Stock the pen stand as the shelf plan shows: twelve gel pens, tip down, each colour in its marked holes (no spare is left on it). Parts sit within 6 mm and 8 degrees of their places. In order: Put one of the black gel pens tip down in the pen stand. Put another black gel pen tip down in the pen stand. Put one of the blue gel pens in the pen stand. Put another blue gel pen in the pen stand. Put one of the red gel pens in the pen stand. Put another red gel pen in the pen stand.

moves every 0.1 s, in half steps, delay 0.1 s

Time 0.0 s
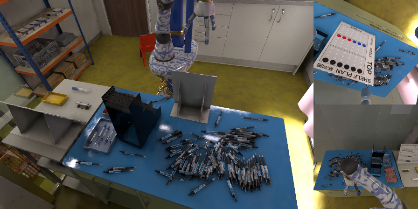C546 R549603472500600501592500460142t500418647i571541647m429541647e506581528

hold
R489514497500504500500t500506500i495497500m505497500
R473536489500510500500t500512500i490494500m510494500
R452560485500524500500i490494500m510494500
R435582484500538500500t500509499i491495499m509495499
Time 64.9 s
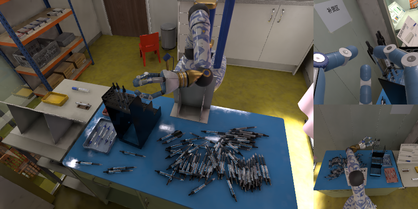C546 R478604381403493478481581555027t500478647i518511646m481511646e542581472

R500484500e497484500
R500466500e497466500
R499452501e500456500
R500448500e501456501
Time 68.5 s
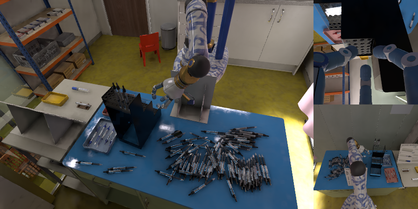C546 R495642396447583516422459452027t500478647i518510646m481511646e536568466

R511566500447566473500
R509570495454566469500
R509572492460568466500
R506576486468572467500
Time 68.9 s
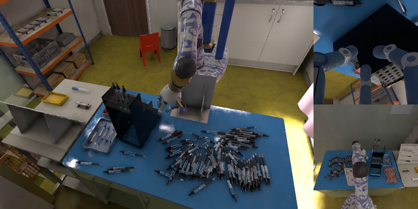C546 R499657396469595504406468510027t500478647i518510646m481511646e532567467

R503582483475576465500
R501592475484578468500
R497596470491576473500
R497598467495568480500
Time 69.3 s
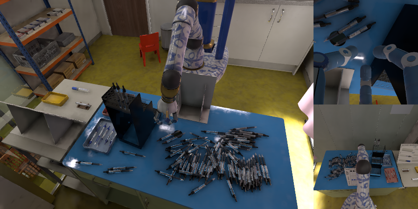C546 R500676392492600501423493564027t500478647i518510646m481511646e525576459

R497592467497560489500e477564453
R496574476497542494500
R496554484499524499500
R499528493
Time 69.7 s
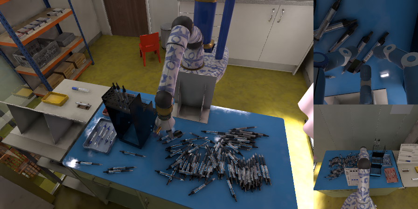C546 R500693386500600501453499588027t500478647i518510646m481511646e522588451

hold
hold
hold
R507512510
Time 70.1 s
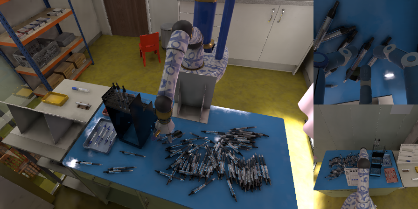C546 R500696385500600501455499589027t500478647i518510646m481511646e522588450

R514524520
R515530522
R512532519
R508534512500498500500
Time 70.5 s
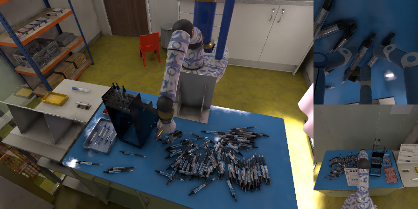C546 R502701389500600501455499589027t500478647i518510646m481511646e523588450

R503532506
R500526500
R499516499
R500506500
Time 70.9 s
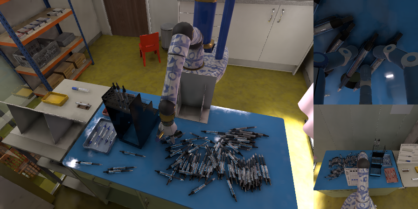C546 R503707390500600501454499589027t500479647i518510646m481511646e523591448

R499504501
hold
Rt500503500i498499500m502499500
Rt500505500i496498500m504498500
hold
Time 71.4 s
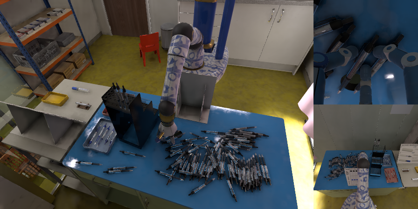C546 R503707390500600500454500589026t500479647i518510646m482510646e522591448

Rt500505500i496498500m504498500
Rt500505500i496498500m504498500
Rt500505500i496498500m504498500
Rt500501500i496497500m504497500
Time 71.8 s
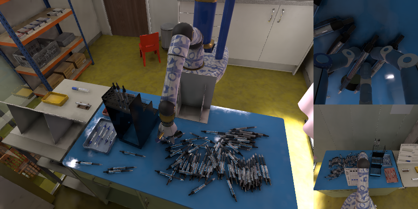C546 R503707389500600500454500589017t500484647i514508647m486509647e522591449

Ri495497500m504497500
Ri495496500m504497500
Rt500500499i495496499m505497499
Ri494496499m505497499
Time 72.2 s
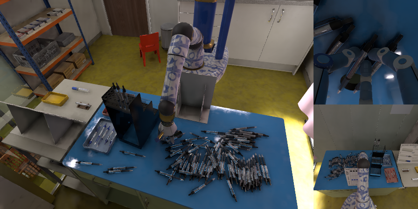C546 R503707390500600500454500589012t500482648i510506648m490506647e522590449

Ri494496499m505496499
Ri494496499m504497500
Ri497498499
Rt500505498i495496496m504497497
Rt500507497i492495495m507495495
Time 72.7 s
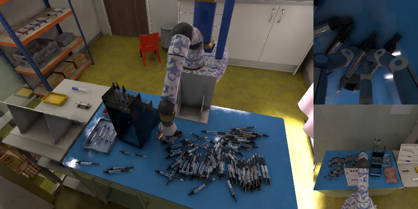C546 R503707390499600500454500589008t500482647i507505648m493505648e523591449

Ri492495495
R503494500t500507498
R501478501
R500452500
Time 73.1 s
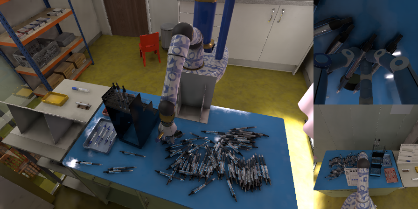C546 R503706390500600501454499589006t500483647i506504647m494504646e523589449

R499436501
R501456501
R500484500
Rt500507497
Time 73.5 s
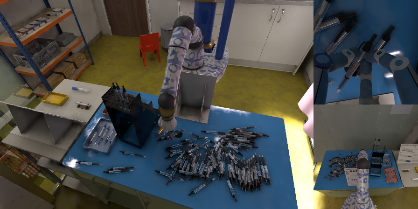C546 R503696390500600500454500589006t500483647i506504647m494504646e524585452

hold
R501496501
R506474506499498499500
R512446513494496497500
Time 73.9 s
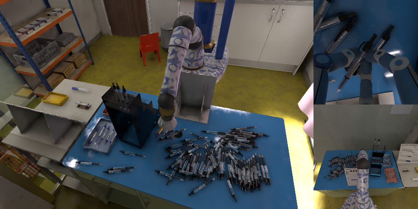C546 R503696390500600501454499589006t500483647i506504647m494504646e524583453

R522416523490490496500
R528398529486486494500
R526388533482480492500
R525386535479478492500e503428599
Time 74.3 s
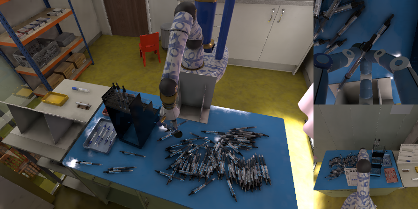C546 R508677394503600491447509584006t500483647i506504647m494504646e527568468

R520386536475474494500
R516386534472472494500
R511388531469470496500
R505388528465468498500
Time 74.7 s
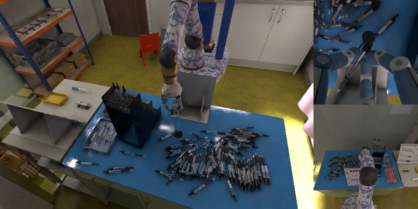C546 R512653401510596473433527569006t500483647i506504647m494504646e531556490

R497390525462468500500
R487392524460468502500
R478396521457466505500
R468398516455466507500
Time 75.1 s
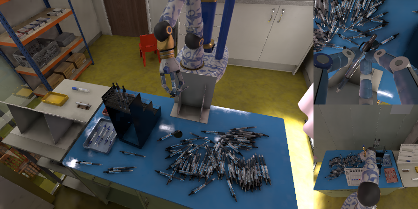C546 R511629406518585450419542542006t500483647i506504647m494504646e539551506

R456404512453466512500
R446412507453468514500
R435424501450468517500
R426432498449468518500
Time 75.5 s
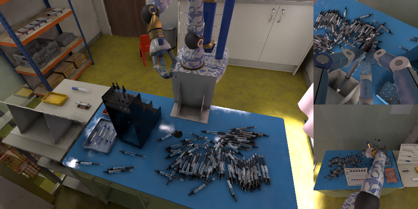C546 R502609407525566429409542507006t500483647i506504647m494504646e539550510

R417444494447470520500
R411454488447474520500
R404464483447478517500
R399474480449480516500
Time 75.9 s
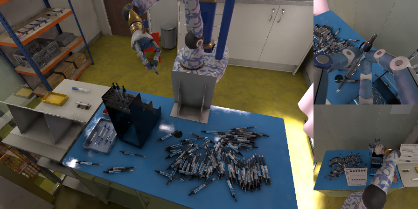C546 R484597405534541415407525474006t500483647i506504647m494504646e525554504

R393484475452484513500
R390492469454486510500
R395502468460490505500
R405510466467494501500
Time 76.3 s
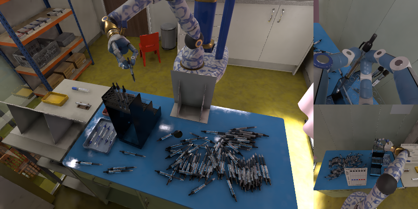C546 R462593399542515411409506458006t500483647i506504647m494504646e501566495

R433516467477496497500
R460520469487498495500
R482514481
R493504493497502500500
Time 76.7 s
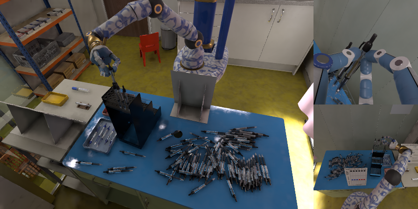C546 R450596393545503411411502455006t500483647i506504647m494504646e490578490

hold
hold
R496504490
R492508480499500501500
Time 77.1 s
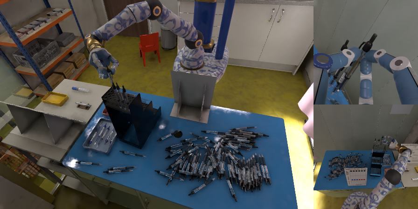C546 R449596392545502411411501455006t500483647i506504647m494504646e489578490

R492512480
R495514489497500500500
R499516496
R500518500
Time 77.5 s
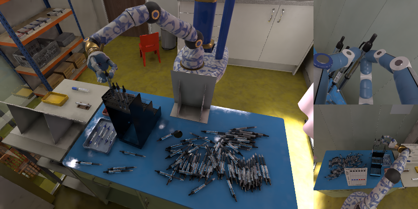C546 R448599389545501411411500455006t500483647i506504647m494504646e487581488

R500522500
R499526501
R499530501
R499532501501500501500
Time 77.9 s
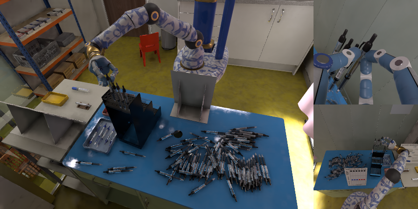C546 R448604389545501411411500455006t500483647i506504647m494504646e486583488

R500528500
R500522500
R500514500
R499508501
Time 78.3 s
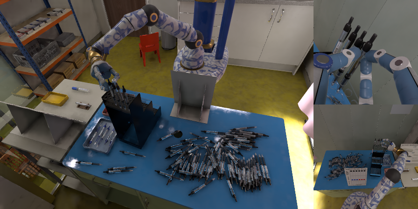C546 R448610389545501411411500455006t500483647i506504647m494504646e485584487

R500504500
R500502500
hold
hold
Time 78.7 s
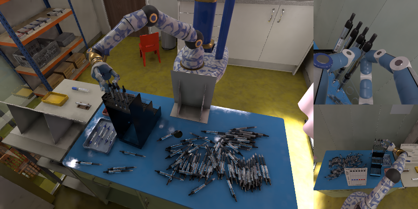C546 R448611389545501411411500455006t500483647i506504647m494504646e485584487

Rm506496496
Rt500504497i497498497m502498497
Rt500499498i506503499m494503499
Rt500496499i512506500m489506500
Rt500496500i513506501m488506501
hold
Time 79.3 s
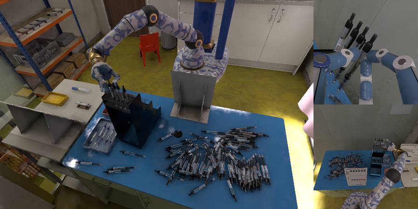C546 R448611389545501411411500455016t500481646i512508646m488508645e485584487

Ri504502501
Ri501501500m499501500
R499498501
R496492510
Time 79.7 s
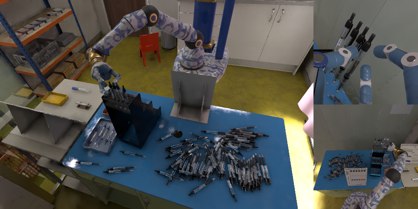C546 R448610389545501411411500455027t500478646i519511647m481511646e485584487

R492486521501500499500
R498478535509502495500
R510474546520502489500
R534478553539504483500
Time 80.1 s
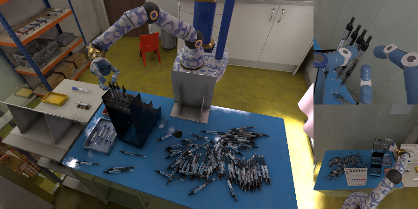C546 R447607396544506410410507456027t500478646i519511647m482511646e488579491

R554488554554508476500
R564494547562514472500
R564500536563518473500
R564506527561520475500
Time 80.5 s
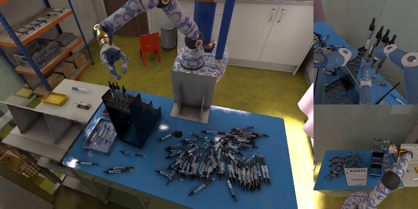C546 R460606406539535415411539475027t500478646i519511647m482511646e505563496

R566512523561524475500
R567520519561528478500
R569526512560530479500
R569536503557534482500
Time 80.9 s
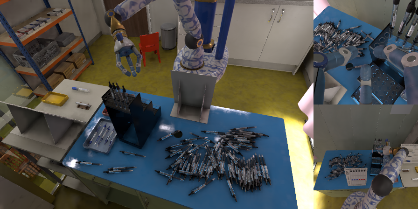C546 R474612411532564430419557514027t500478646i519511647m482511646e521556499

R567544495556536486500
R563554487555540489500
R560562479554542490500
R556572472550544494500
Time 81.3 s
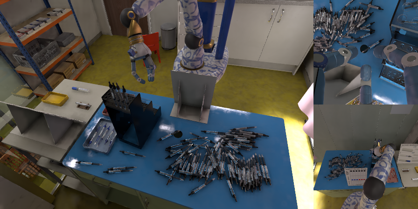C546 R487624409522585453434549557027t500478646i519511647m482511646e529554497

R552580465547544497500
R548588457542540501500
R541594450540538504500
R535600447534534507500
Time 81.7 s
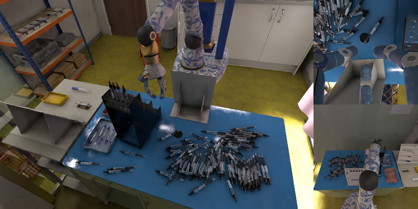C546 R497643401511597478456525586027t500478646i519511647m482511646e530559483

R530604444530528508500
R524606444524524508500
R520608443518518508500
R514610445513514507500
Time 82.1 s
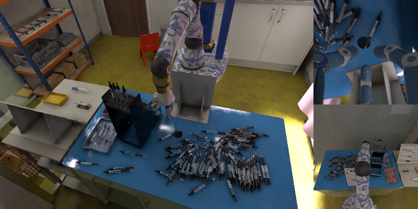C546 R502666390503600496471505596027t500478646i519511647m482511646e531572462

R511610445508510506500
R507606452504504504500
R504598460
R501578475
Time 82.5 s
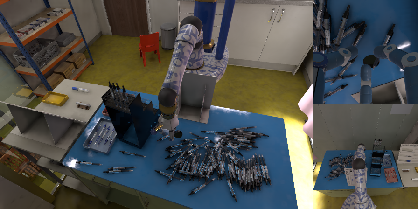C546 R504688380500600501475499597027t500478646i519511647m482511646e531588447

R499554487499500499500
R499528496
hold
hold
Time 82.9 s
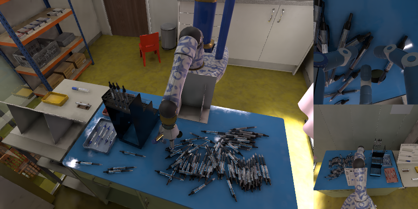C546 R504696378500600501475499597027t500478646i519511647m482511646e530593445

hold
hold
hold
R499498501
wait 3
R508512509
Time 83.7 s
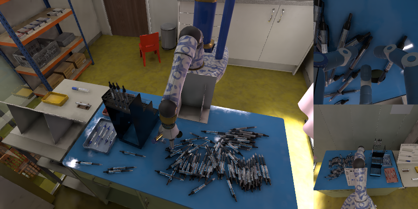C546 R504696378500600500475500597027t500478646i519511647m482511646e530593445

R515524516
R518532519
R515534516
R510534510
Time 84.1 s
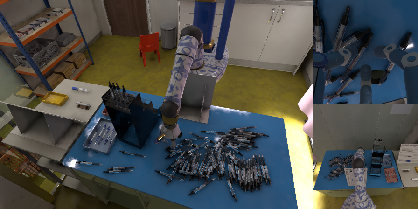C546 R507701381500600500475500597027t500478646i519511647m482511646e531593445

R504532504
R500526500
R500516500
R500508500
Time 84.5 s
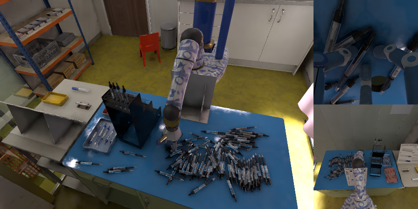C546 R508707382500600501475499597027t500478646i519511647m482511646e531595443

hold
hold
Rt500505500i496498500m503498500
hold
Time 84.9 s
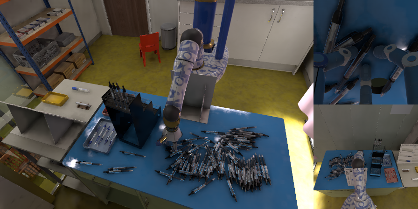C546 R508707382500600500475500597026t500479646i519511646m482511646e531595443

hold
Rt500505500i496498500m503498500
Ri496498500m503498500
Rt500505500i496497500
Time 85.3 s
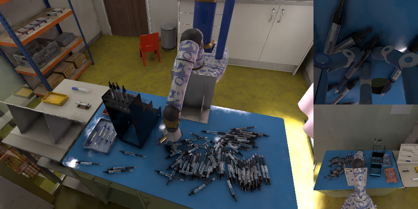C546 R508707382500600500475500597017t500484647i515509647m486509646e531595443

Rt500499500i496497500m503498501
Ri496497500m504498501
Ri495496499m499500500
Ri495497500
Ri495497500
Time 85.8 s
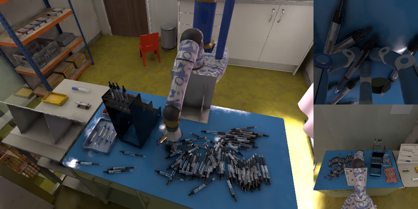C546 R508707382500600500475500597014t500483647i511507647m488507647e531595443

R500504500i496497500
Ri495496500
Ri495496499
Rt500505498i495496497m504498498
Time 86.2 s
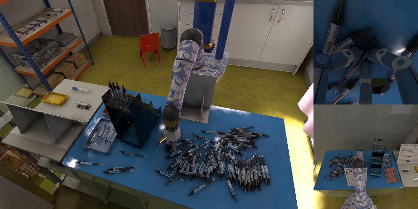C546 R507707382500600500475500597013t500482647i508506648m486508647e531595443

Rt500507497i493495495m508496497
R503500500m507496497
R501486501i494495496
R500464500t500506498
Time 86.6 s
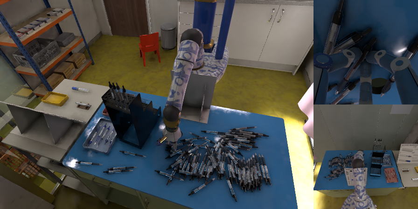C546 R508707382500600500475500597007t500484646i505506646m491506644e531595444

R500440500e499468520
R501444501e498470518
R499470501
hold
